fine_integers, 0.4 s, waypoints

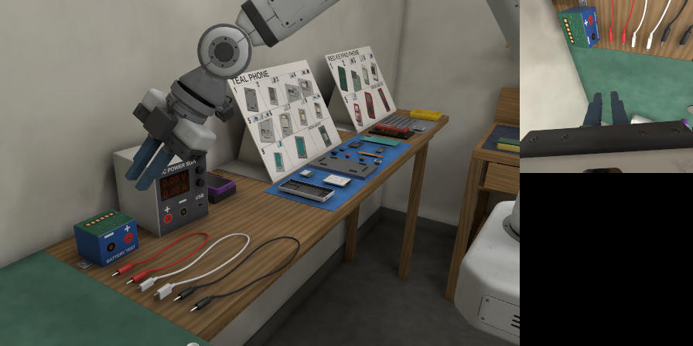R 569 468 207, 42 42 -81, -88 -4 -47, 13. Camera 65 828 454, 57 -73 -37, -79 -61 0
56866,46770,20693,-18990,16378,-573,1319

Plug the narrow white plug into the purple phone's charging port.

56917,46805,10688,-18991,16379,-573,1319
